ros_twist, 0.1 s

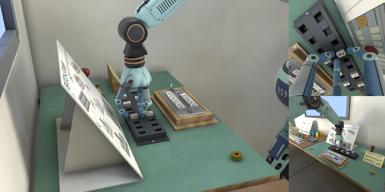R 620 -17 865, 0 0 -100, 44 -90 0, 30, tips 0 -16 147, 33 19 147, -13 8 146. Base. Camera 880 904 1307, -27 -88 -38, -95 32 -5

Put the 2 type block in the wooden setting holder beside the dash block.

twist: {linear: {x: -0.002, y: -0.001, z: -0.010}, angular: {x: 0.00, y: 0.00, z: 0.00}}
gripper: {position: 0.030}
thumb: {thumb_x: 0.000, thumb_y: 0.000, thumb_z: 0.000}
index: {index_x: 0.000, index_y: 0.000, index_z: 0.000}
middle: {middle_x: 0.000, middle_y: 0.000, middle_z: 0.000}
cmd_vel: {linear: {x: 0.000, y: 0.000}, angular: {z: 0.00}}
